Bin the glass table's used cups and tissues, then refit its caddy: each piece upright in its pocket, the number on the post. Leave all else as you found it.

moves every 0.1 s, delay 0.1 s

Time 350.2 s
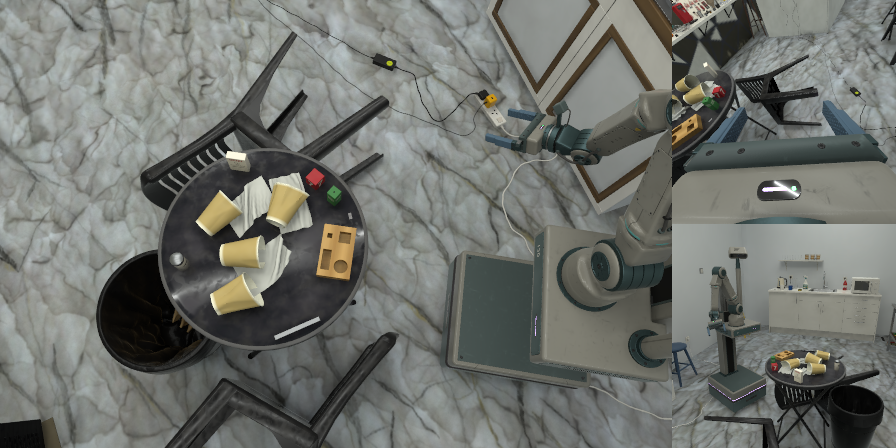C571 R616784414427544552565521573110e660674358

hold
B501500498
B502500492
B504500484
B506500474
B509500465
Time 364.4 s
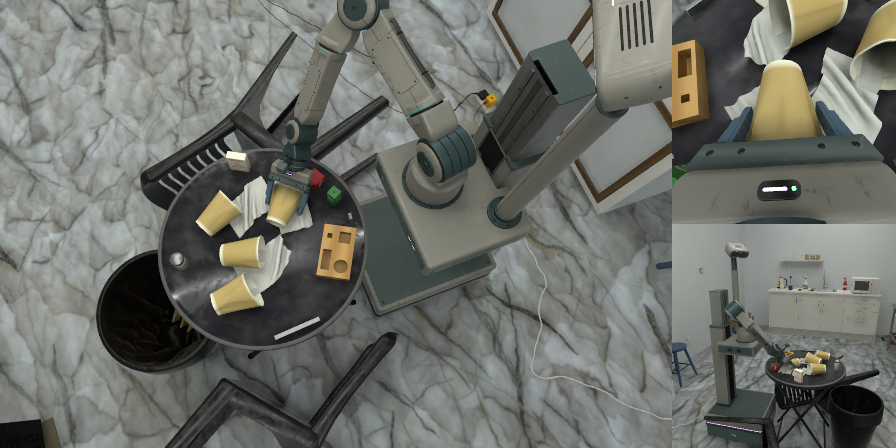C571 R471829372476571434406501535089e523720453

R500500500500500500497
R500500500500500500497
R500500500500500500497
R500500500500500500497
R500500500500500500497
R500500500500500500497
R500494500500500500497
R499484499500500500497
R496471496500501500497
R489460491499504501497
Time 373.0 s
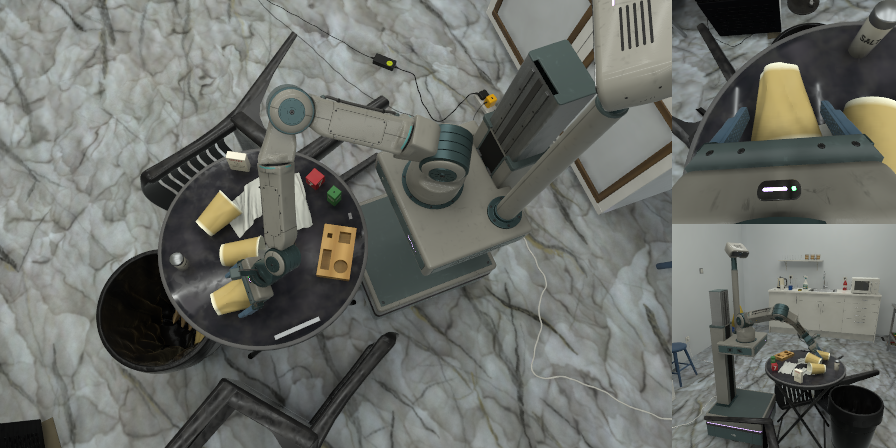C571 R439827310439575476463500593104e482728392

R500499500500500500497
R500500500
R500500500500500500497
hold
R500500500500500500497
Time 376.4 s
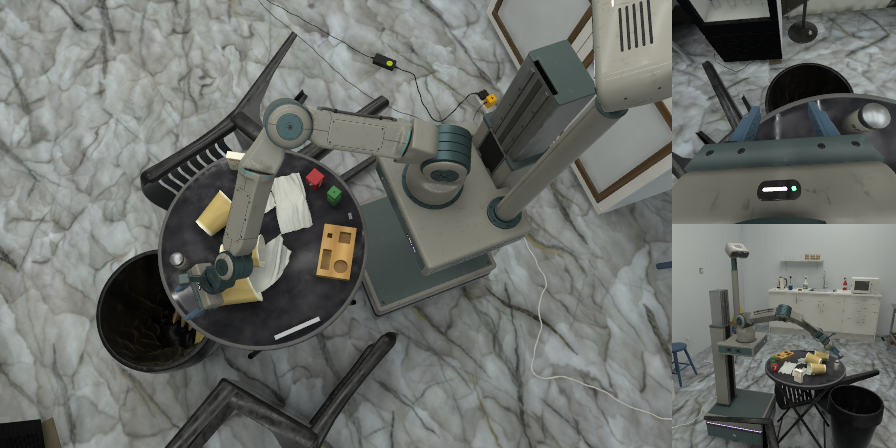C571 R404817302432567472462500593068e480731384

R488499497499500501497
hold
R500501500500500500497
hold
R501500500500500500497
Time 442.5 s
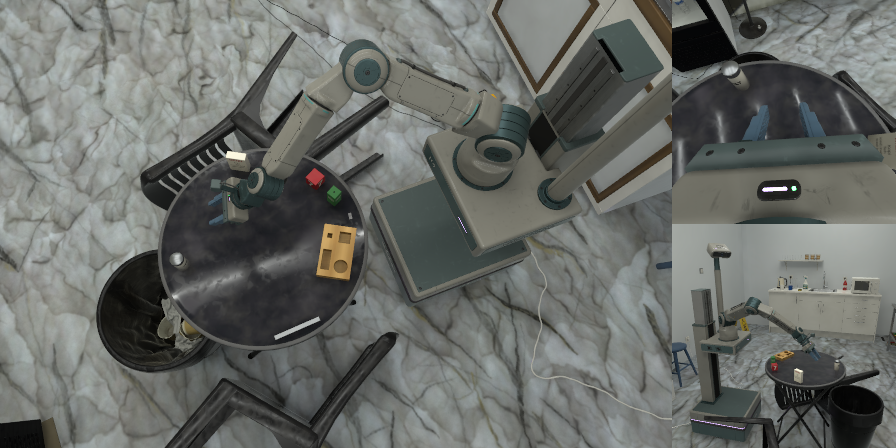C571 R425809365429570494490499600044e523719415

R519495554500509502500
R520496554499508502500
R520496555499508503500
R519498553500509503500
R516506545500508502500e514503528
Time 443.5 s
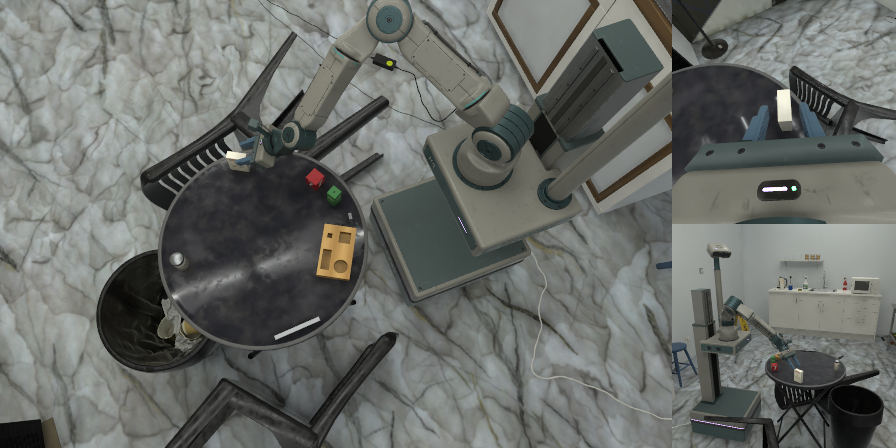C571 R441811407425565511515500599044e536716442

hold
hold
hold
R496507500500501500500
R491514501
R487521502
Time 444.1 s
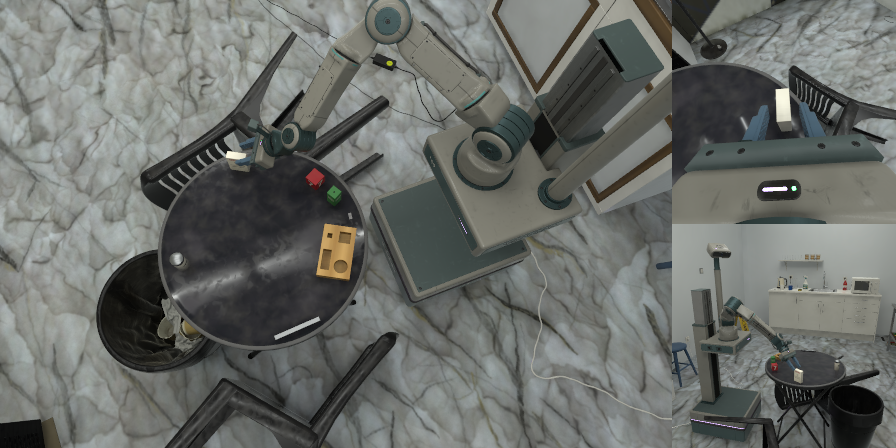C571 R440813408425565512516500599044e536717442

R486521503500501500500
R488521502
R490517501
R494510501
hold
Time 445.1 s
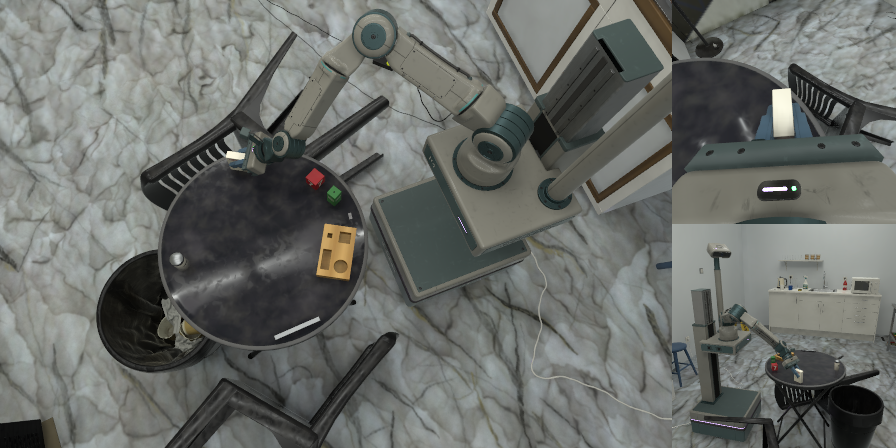C571 R433823409425565513517500599022e530728441

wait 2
R502491497500499500500
R506484492500496500500
R513482482501490500500
R521488473501484500500
R525493467500481500500
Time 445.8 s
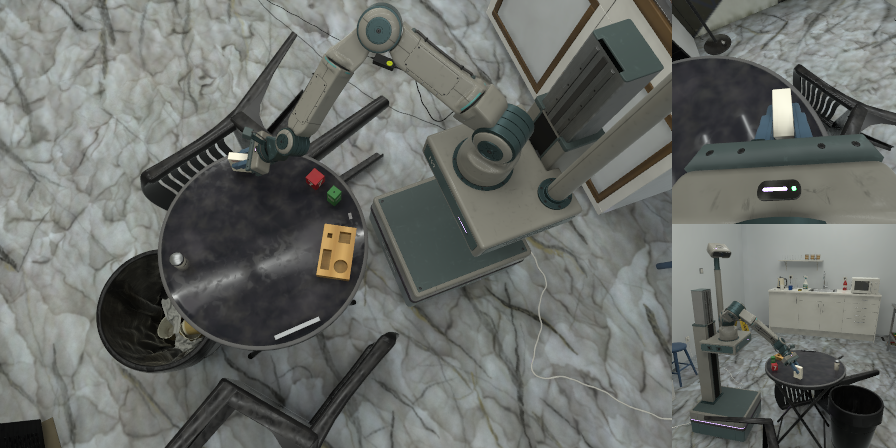C571 R437818404425565506508499600022e532723441

R526496466499480500500
R526497466499480500500
R526497466500480500500
R527496466500481500500
R527496466500480500500
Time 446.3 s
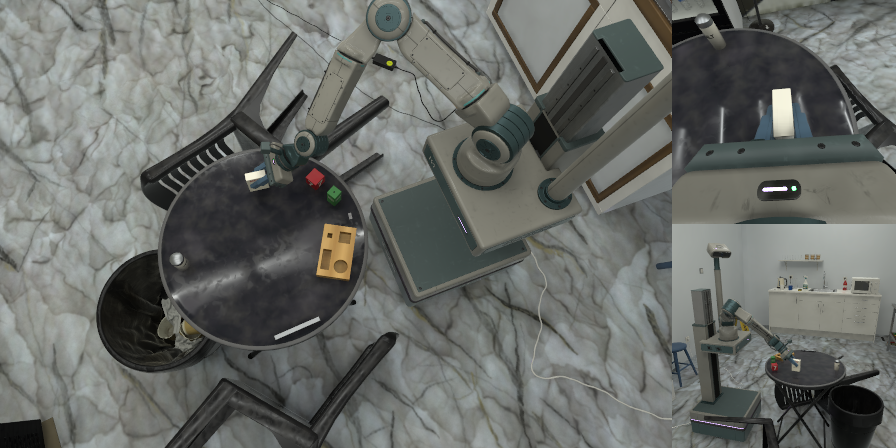C571 R450816387427566480474500596022e537720446

R528497467500480500500
R528497466500480500500
R528497466500481500500
R528496466500480500500
R528496467499480500500
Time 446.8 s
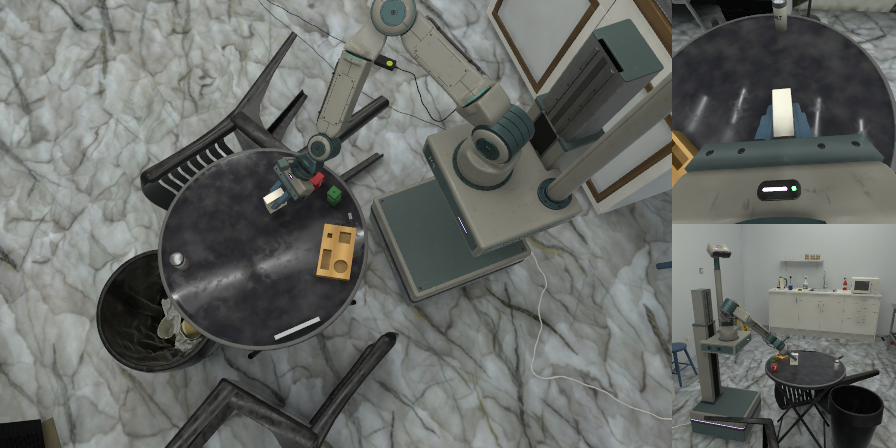C571 R465815370438566457443499582022e539719448

R528497467499480500500
R529498467500481500500
R529497467500481500500
R529496467500480500500
R530496468500480500500
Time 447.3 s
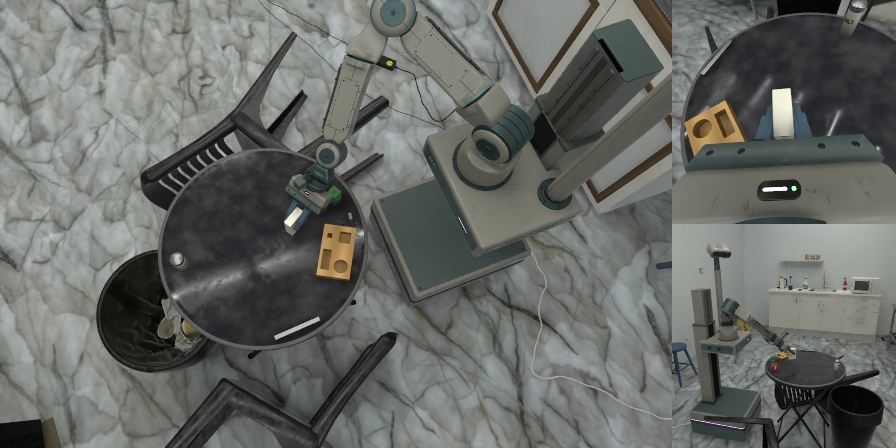C571 R479814353456566439419500558022e539718447

R530497468500480500500
R530497467500480500500
R529497468499481500500
R529497469499481500500
R524502475500484500500
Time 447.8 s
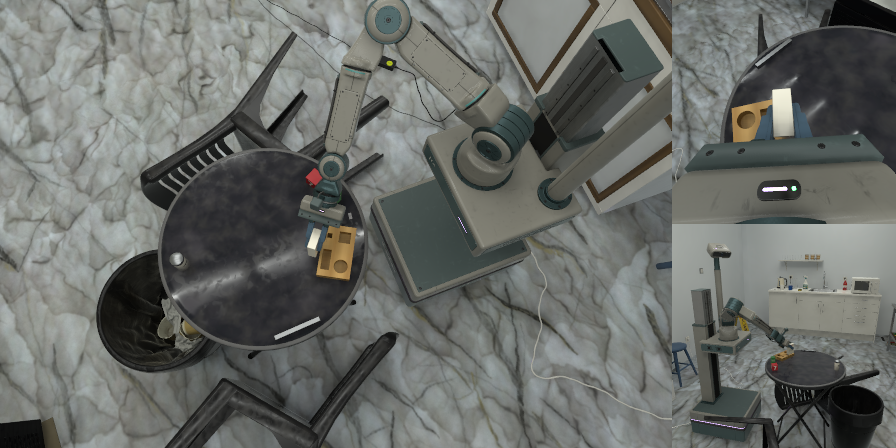C571 R494812337479565427404500527022e535718442

R517507482500489500500
R509509491500494500500
R503507498
R500503500
hold
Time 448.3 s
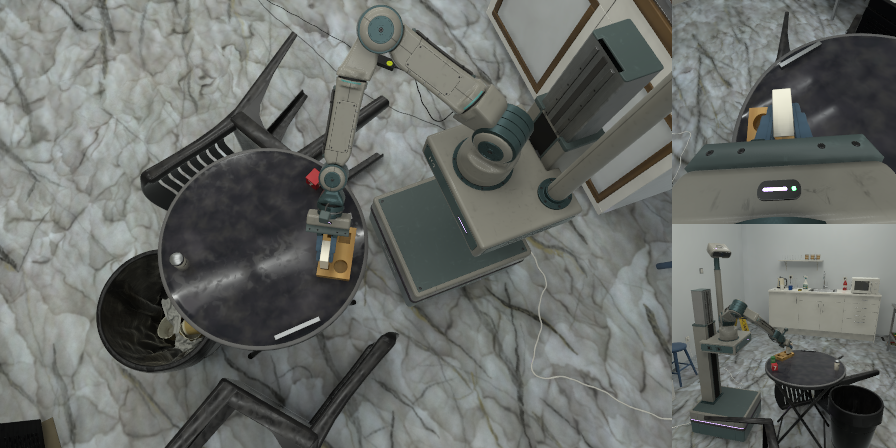C571 R500815331490565425401500513022e531721438

hold
hold
R501501501500501499500
R501503501501502499500
R501505502501502499500
R501505501
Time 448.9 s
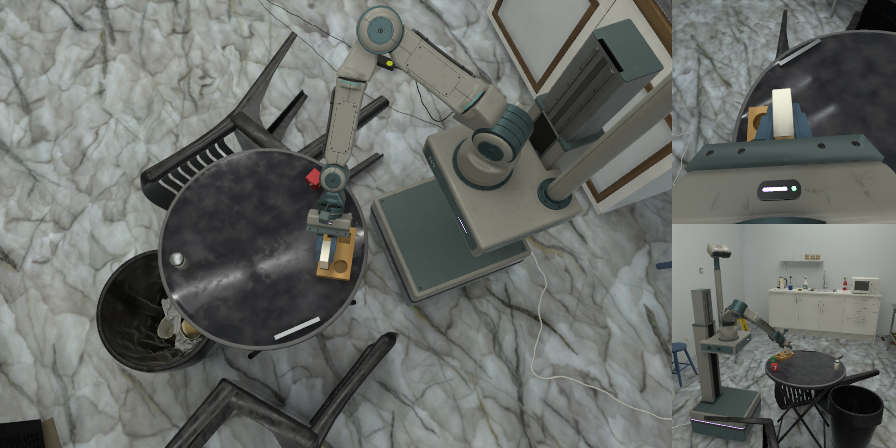C571 R500816331489566426401501515022e531721437

R501506500
R500506500
R500506500
R499505501
R500505500
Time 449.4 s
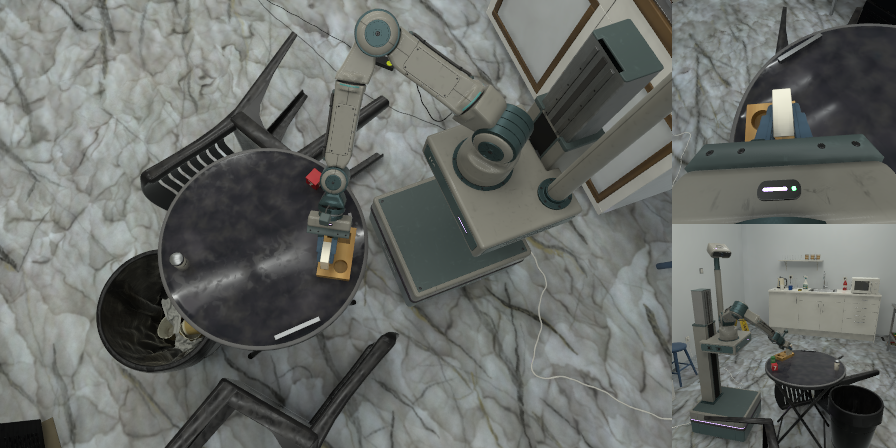C571 R501819331489566426401501515022e530723437

R500506500
R500506500
R500506500
R500505500
R500505500
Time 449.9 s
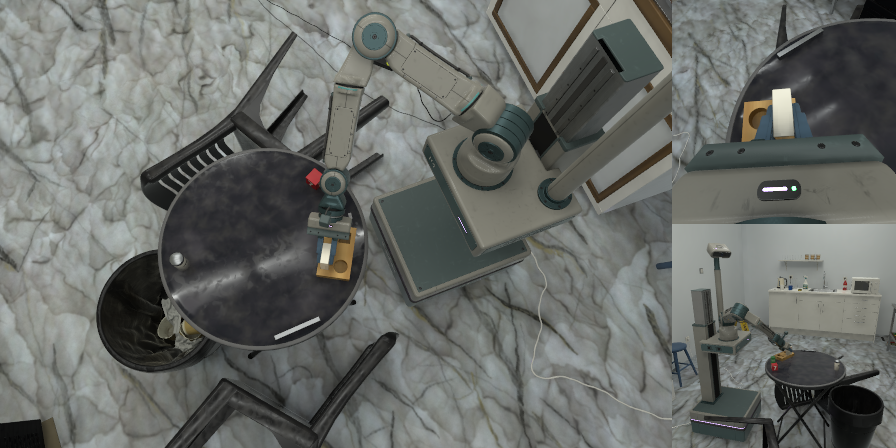C571 R501822331489566426401501515022e529726437

R500505500
R500500500
hold
hold
hold
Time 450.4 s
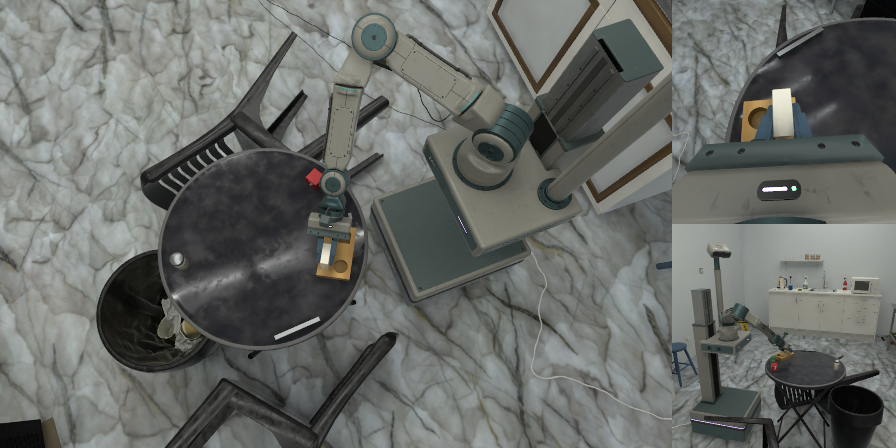C571 R501822331489566426401501515022e529726438

hold
hold
R500500500500500500514
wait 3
R500499500
R500492500
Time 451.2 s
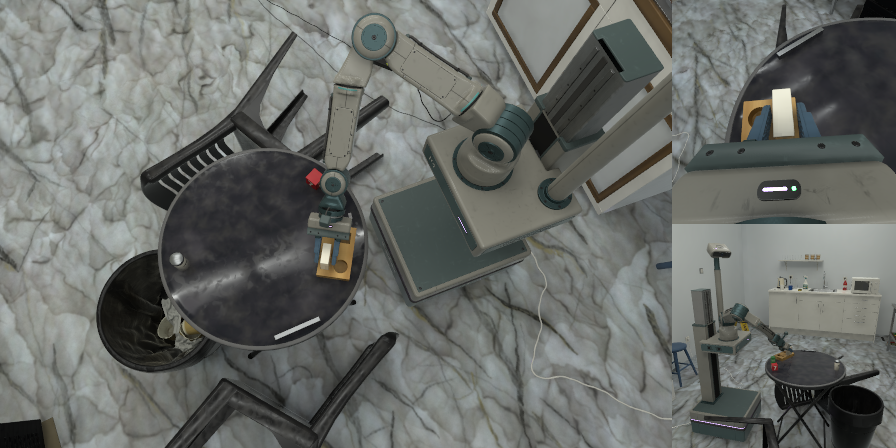C571 R501822331489566426401501515036e529726438

R500482500
R500469500
R497460500500502500500
R484460500500508500500
R468468500500514500522
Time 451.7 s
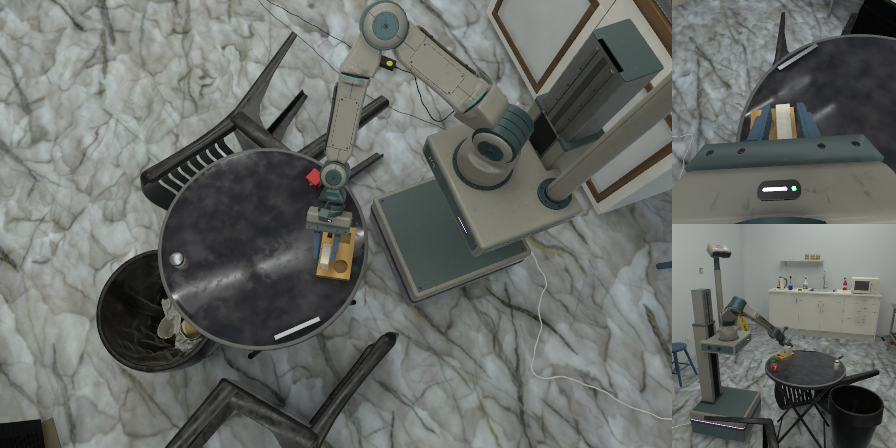C571 R500809332487566426402501518036e533716437

R454484501499517500500
R447498500499518501500
R443506501499518501500
R443507501500518501500
R443507502500519501500
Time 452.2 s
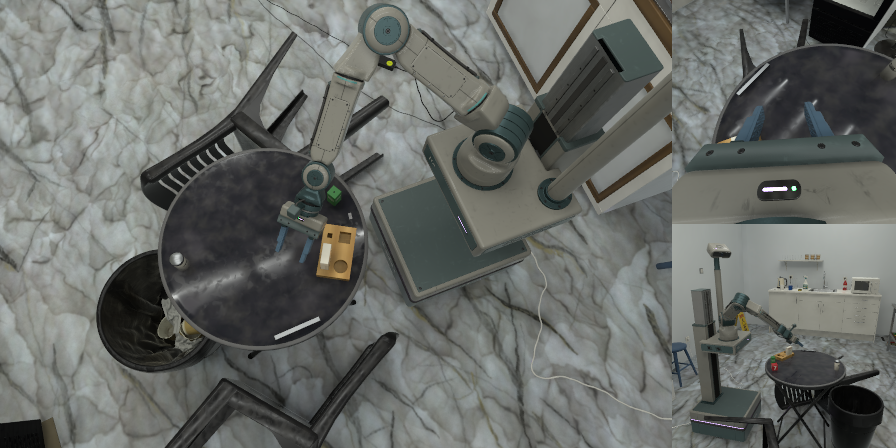C571 R475805332466565432411500546058e532711430

R444506501499519500500
R444507501499519500500
R444507502500518501500
R444507502500518501500
R444506502500519501500e487507458
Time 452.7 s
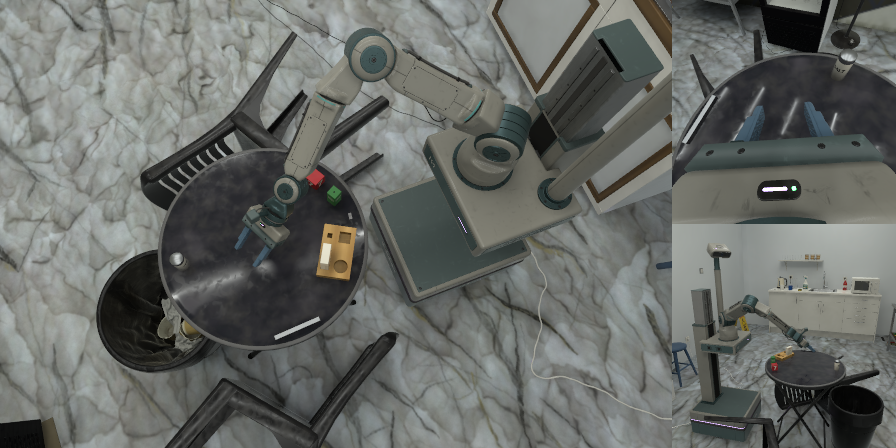C571 R447808332446564446430500571058e525716417

R444507502500519501500e488507452
R445507502500519501500
R445508503500519500500
R447508503500518500500
R454506501500515501500
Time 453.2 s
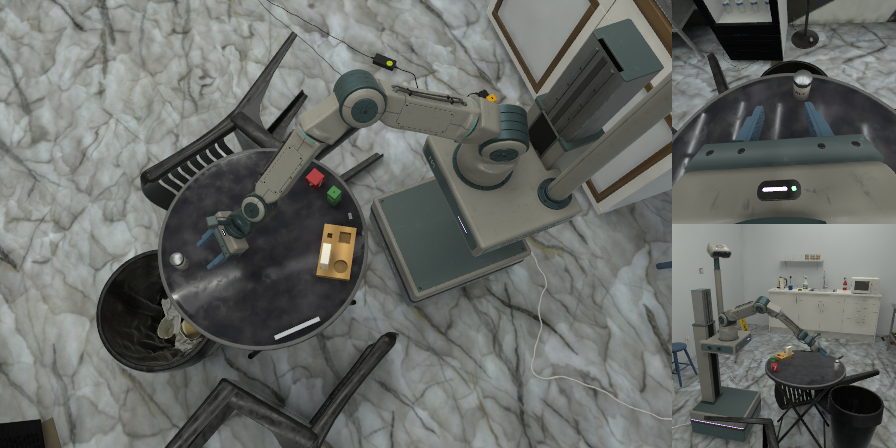C571 R418811334431564466456500590058e519721393

R463505501500513501500
R476502501500509501500
R486500498500505501500
R494500501
hold
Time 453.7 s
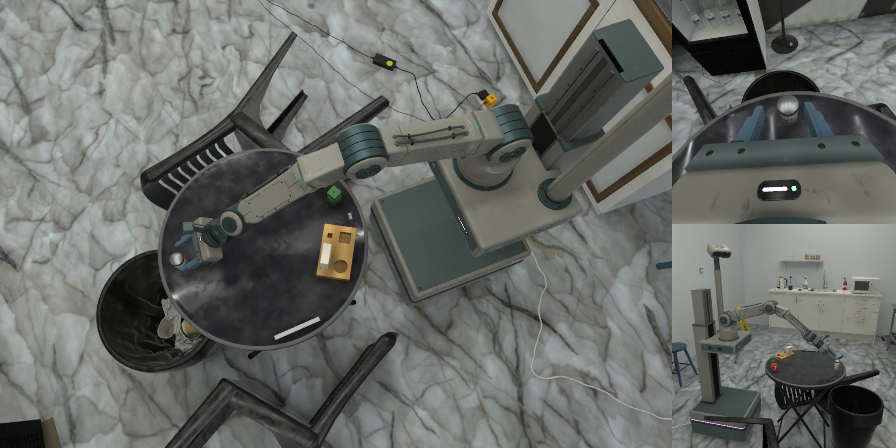C571 R404813334426563477471501596058e520729367

hold
hold
R495508499501500500500
R490515499
R487523498
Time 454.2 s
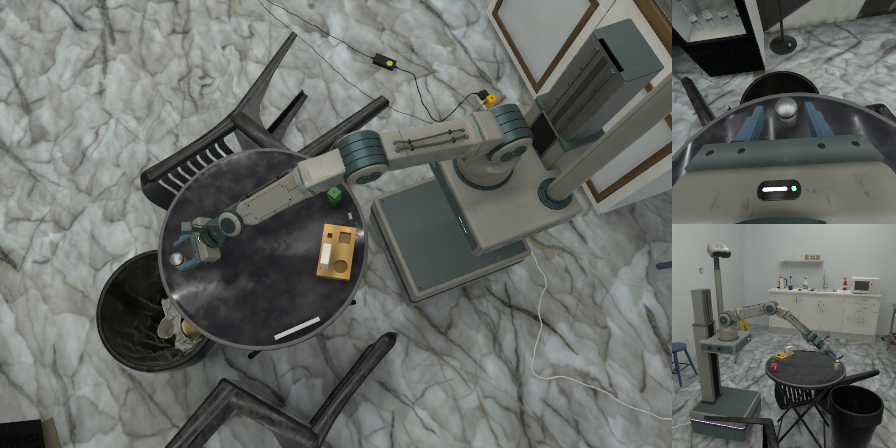C571 R403814334426563478472500596058e520731364

R485522499500501501500
R486521499
R489518497
R493510499501500500500
hold
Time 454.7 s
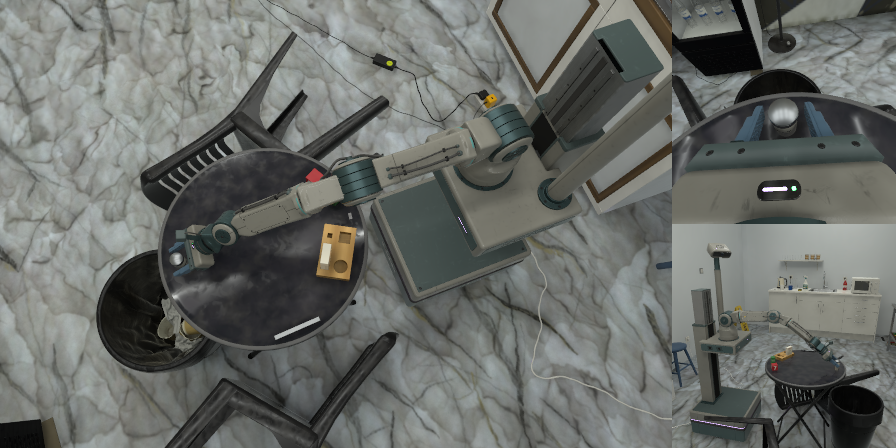C571 R396824333425563479473499596058e519748358

hold
R500500501500500500460
R500500501500500500460
R500500500500500500460
R500500500500500500465
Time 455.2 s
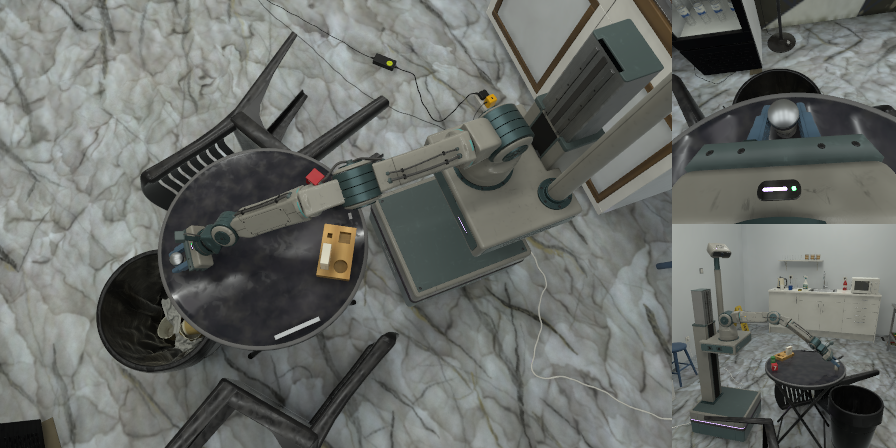C571 R396825333425563479472499596036e519751357

hold
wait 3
R503491500
R509482500500501500500
R522477502499504500500
R538482502500505500500
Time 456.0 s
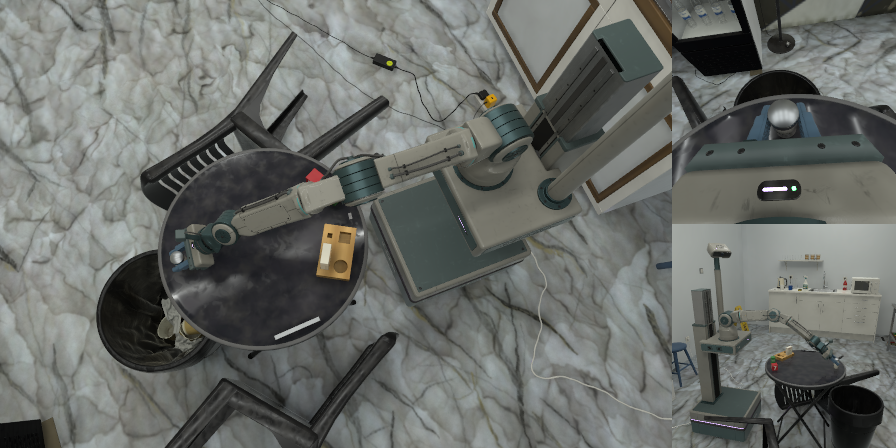C571 R398820333425563480473499596036e519746357

R549485500500505499500e504438539
R554483497500505499500e509446534
R556484496500505500500e514454520
R555485497500506500500e517459512
R554486499500506500500e519462505
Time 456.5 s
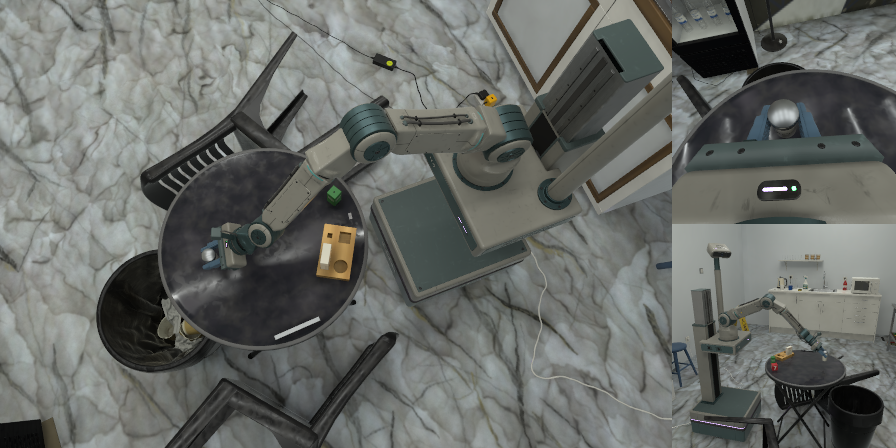C571 R423813333423563487482499598036e523718372

R554486500500506499500
R555487500500506499500
R554487500500506499500
R555487499500506500500
R554487499500506500500
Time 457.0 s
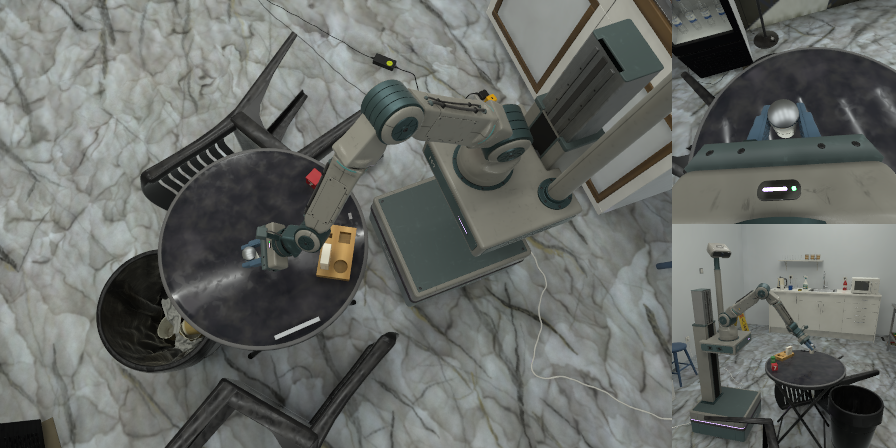C571 R450805332423563494492499600036e533701373

R554487500500506500500
R554487500500507499500
R555487500500507499500
R555486499500507500500
R555486500500506500500
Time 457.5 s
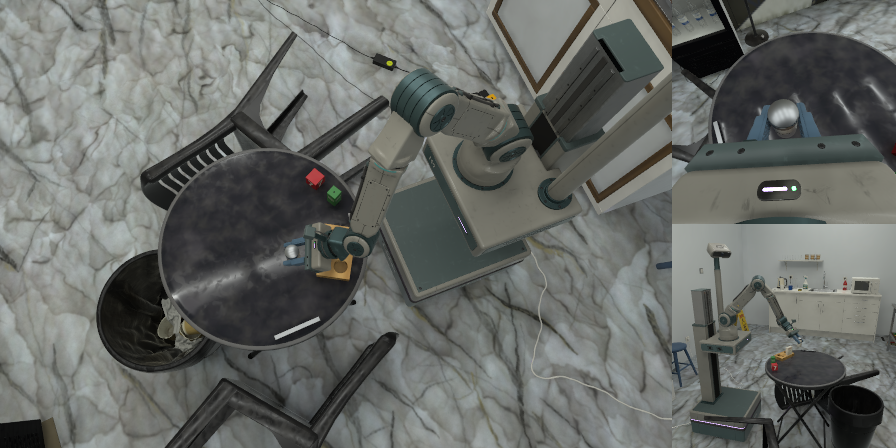C571 R478798331422563502502500600036e546688370

R554488499500506499500
R552498500500507499500
R547511500500508500500
R533530500500508500500
R516545500500508499500
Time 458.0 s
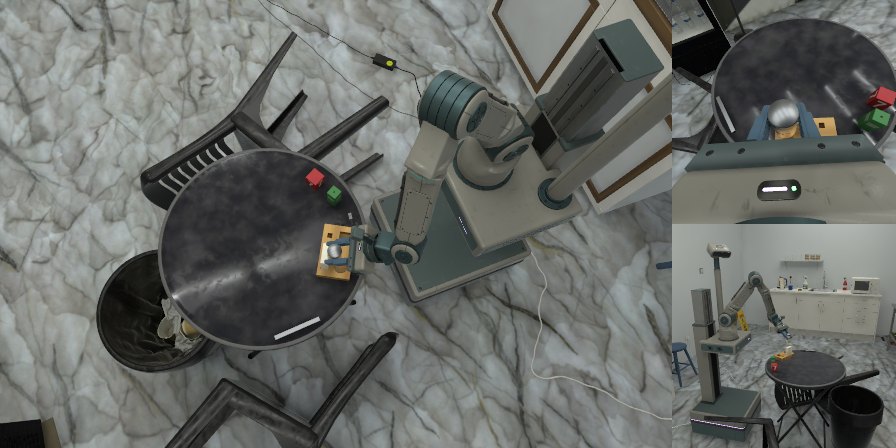C571 R503797331423563510513500599036e557682365

R504547501500506499500
R500539501
R500524501499501500500
R500513500
hold
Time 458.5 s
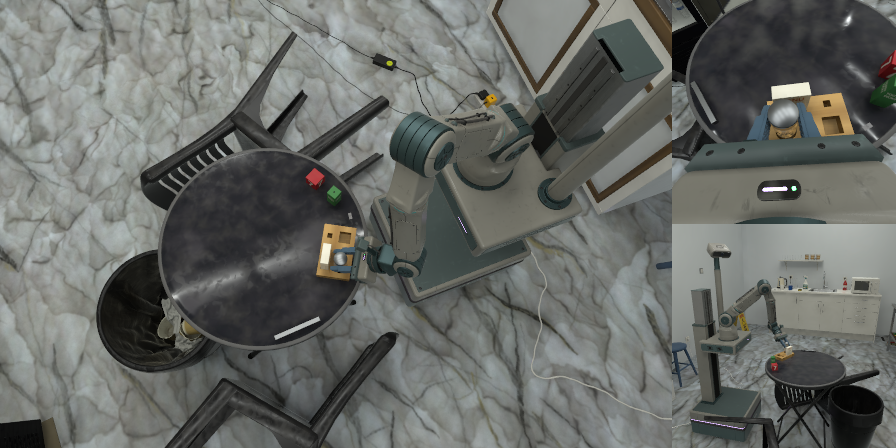C571 R505816331424564515520500598036e545696354

R500501500
R500500500
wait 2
R501500500
R501502500501500501500
R502504499
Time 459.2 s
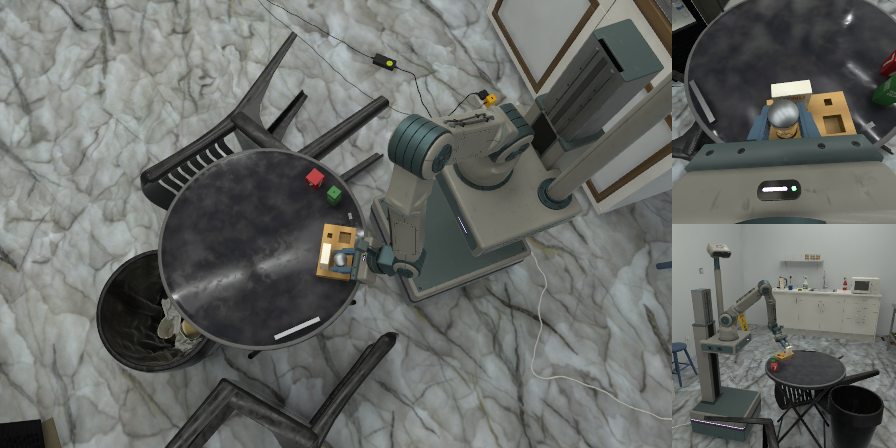C571 R505816331424564515520500598036e545697353

R501505499
R500505500
R500505501
R500506500
R500506500
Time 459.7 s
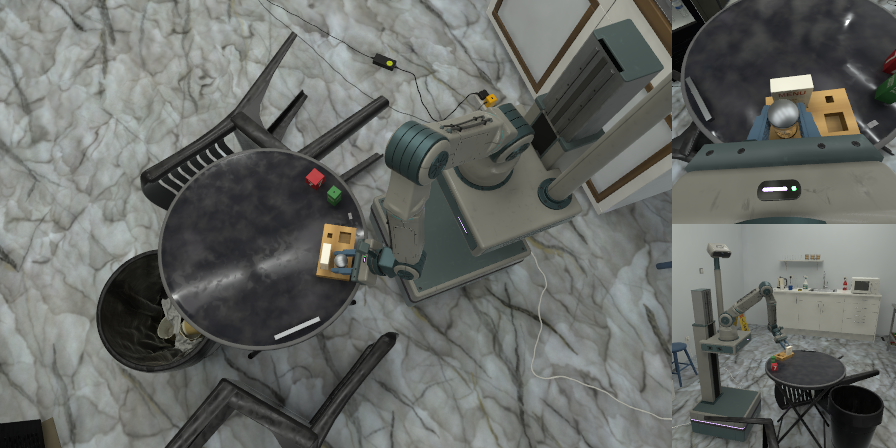C571 R506819331424563516520500598036e544700351

R500506500
R500505500
R500505500
R500506500
R501506500
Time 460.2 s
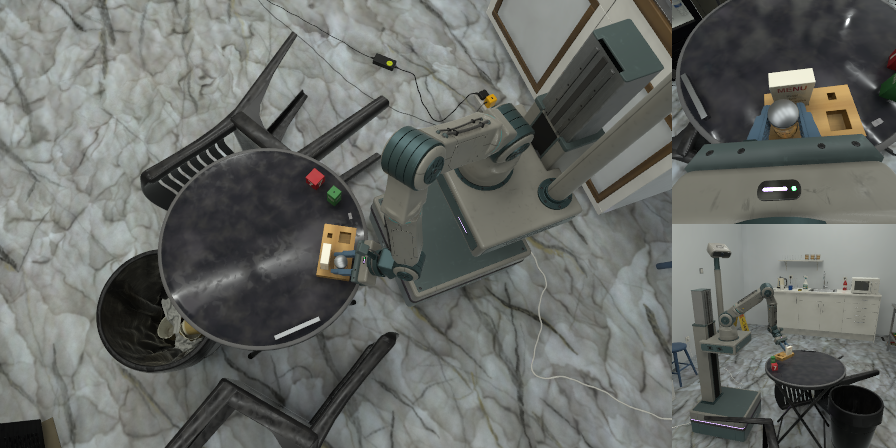C571 R505822331424563516520500598036e542702350

R501506500
R500505500
R500500500
hold
hold
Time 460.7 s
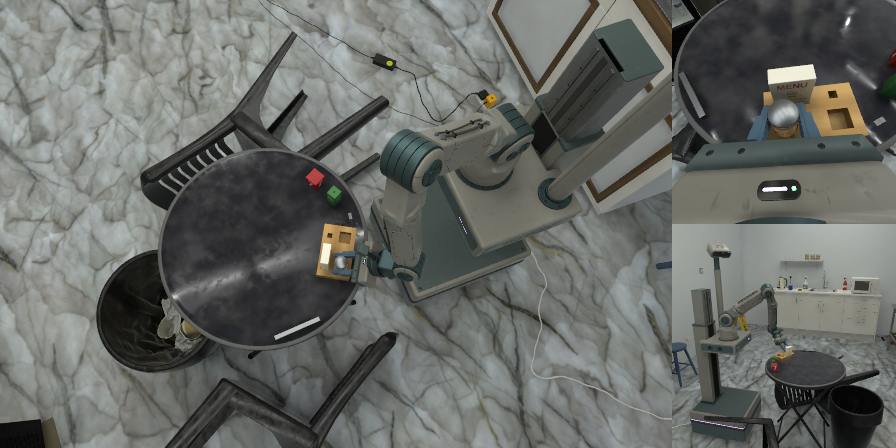C571 R506823331424563516520500598036e541704349

hold
hold
hold
R500500500500500500514
hold
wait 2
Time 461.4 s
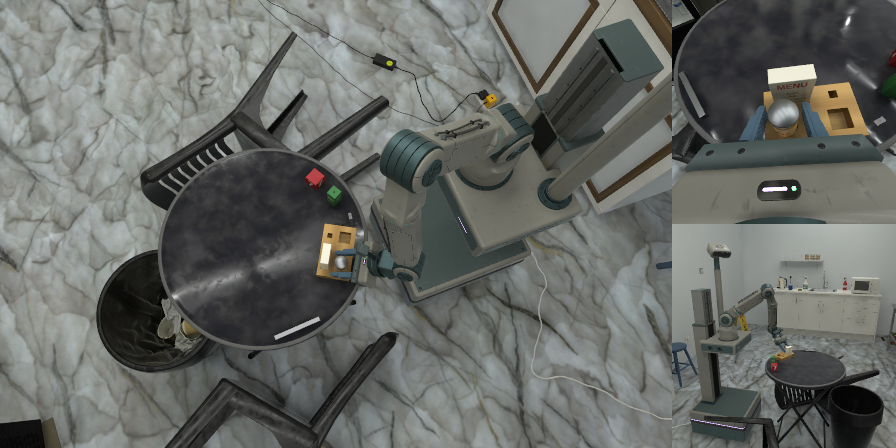C571 R506823331424563516520500598050e541704349

R500495500
R500488500
R500476501
R501465501
R501460509499503498500
R502465524498509496500
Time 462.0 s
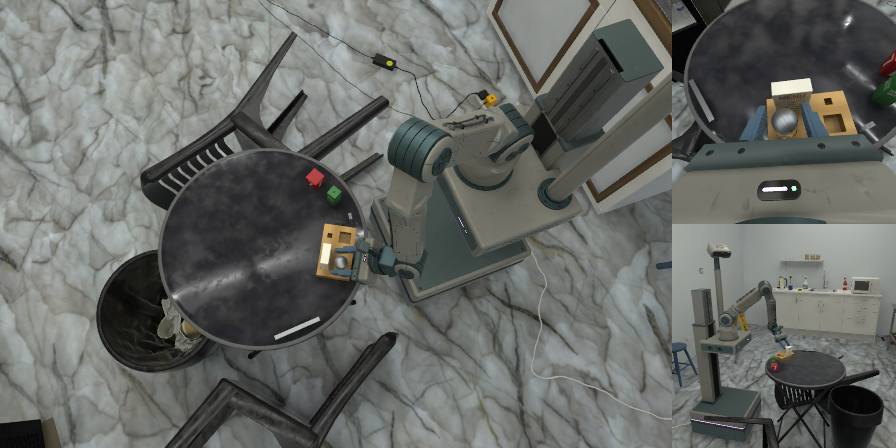C571 R506815331424563516520500598050e546696353

R502478539497514494503
R502495548497515493500
R502506552497515493500
R502510554497515493500
R502510554497515494500
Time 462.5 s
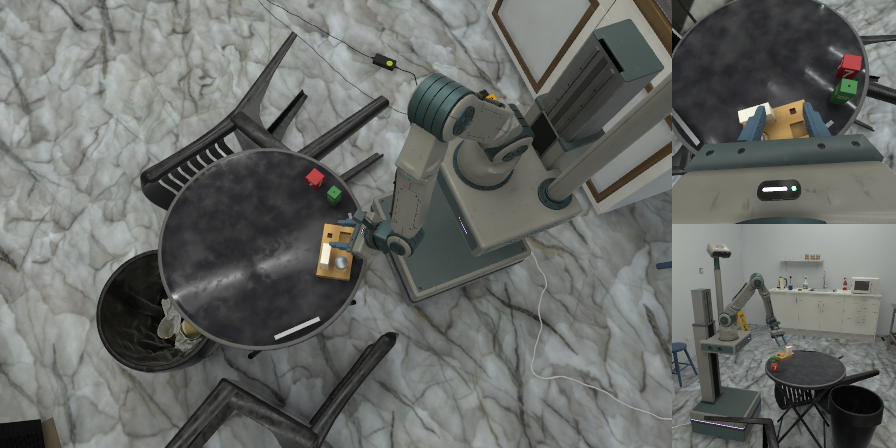C571 R507806350435571527540501592053e552684367

R502510554497515494500
R503509549497513494500
R502507541498511495500
R502505529498508496500
R501503518499505497500
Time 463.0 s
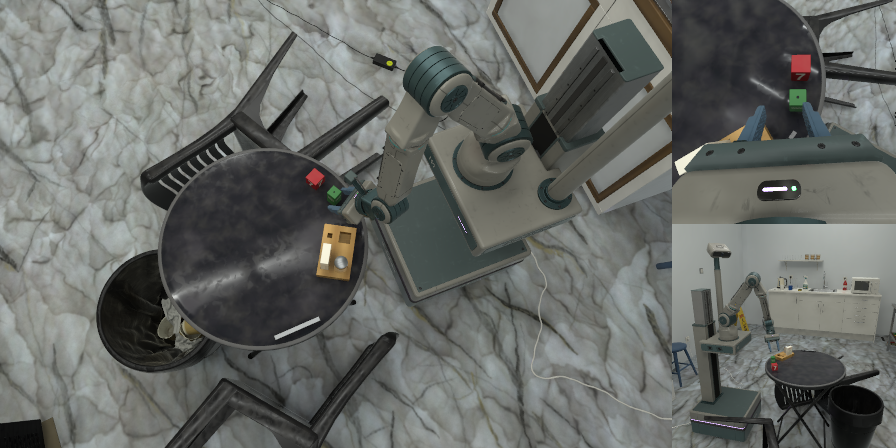C571 R508811375450578537560501580053e551682378

R501501508
R500500503500501500500
hold
hold
hold
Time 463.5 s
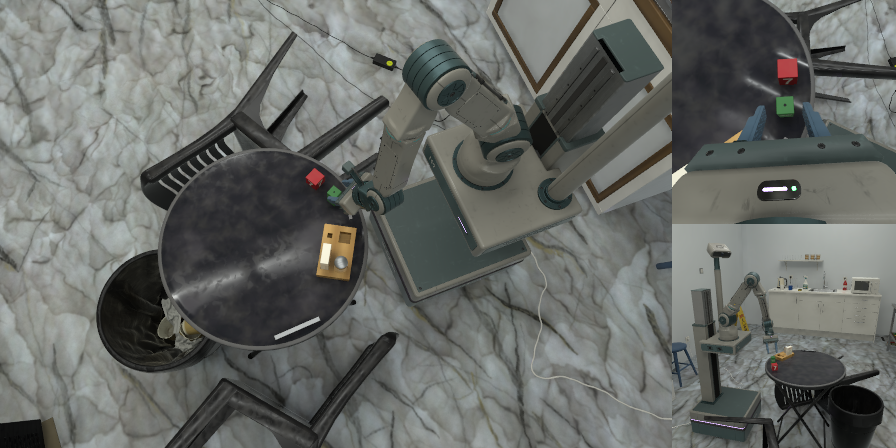C571 R509812380454580538564500577053e551682380

R497509502
R494517505501501500500
R492524508e474521502
R492525508500502500500
R493524507
R493520506500501500500
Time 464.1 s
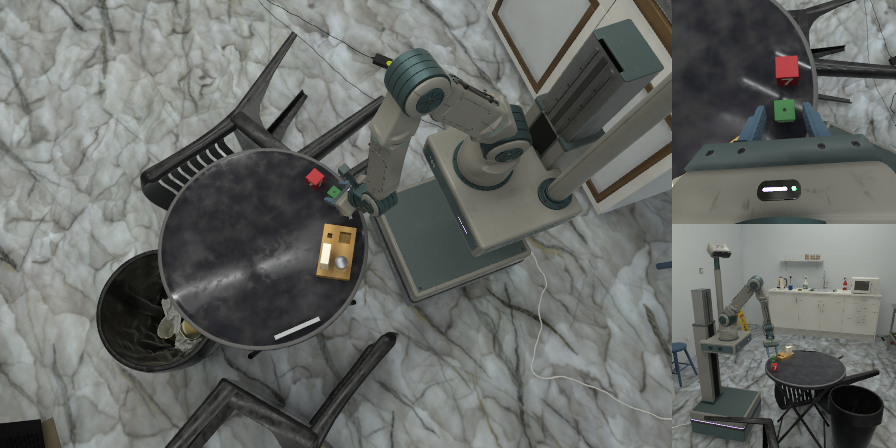C571 R506820382455580540565499576053e542689381

R496512503
hold
hold
R501500500500500500460
R501500500500500500460
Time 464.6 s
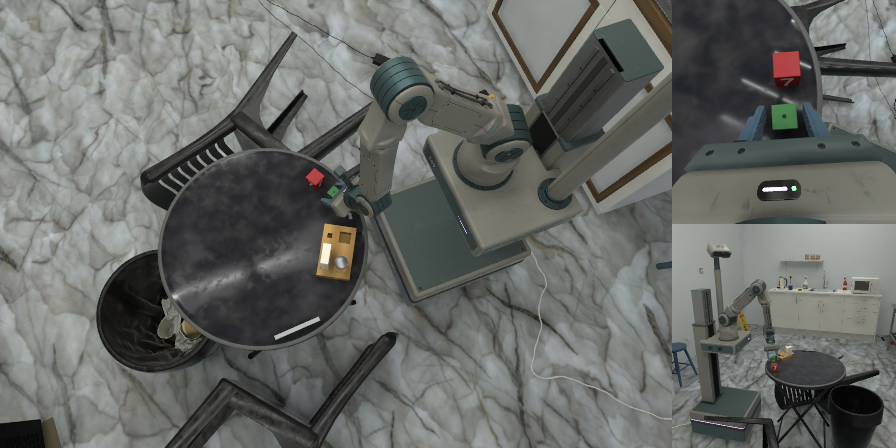C571 R504825384455580540566499575053e537694381

R500500500500500500460
R500500500500500500490
R500500500500500500490
R500500500500500500490
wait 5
R500492498500499500500
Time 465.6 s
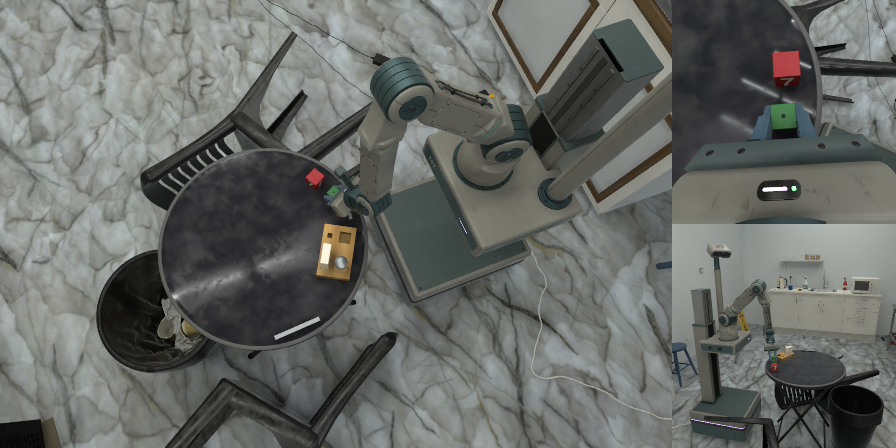C571 R504826384455580540566499575029e537694381

R501484494500497500500
R503481483500492500500
R505484473500486500500
R506488466500483500500
R506491464500482500500
